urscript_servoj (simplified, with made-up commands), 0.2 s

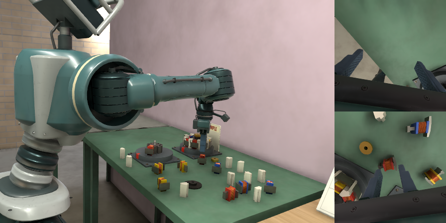R joints 96 16 -108 68 -79 77 -76, 559 -90 891, 1 -1 -100, -81 -58 0, 35. L joints 116 72 -117 107 -83 85 -113, 417 369 951, 0 -1 -100, 56 -83 1, 110. Torso joints 365. Base. Camera -286 -784 1206, 67 73 -16, 74 -67 5
right: servoj([1.6696, 0.2867, -1.8861, 1.1901, -1.3857, 1.3449, -1.3243])
right: rq_move(173)
left: servoj([2.0173, 1.2566, -2.0393, 1.8739, -1.4510, 1.4877, -1.9726])
left: rq_move(0)
set_torso([0.365])
set_base([0.000, 0.000, 0.0000])

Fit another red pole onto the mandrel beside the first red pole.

right: servoj([1.6543, 0.2857, -1.8929, 1.1836, -1.3981, 1.3287, -1.3285])
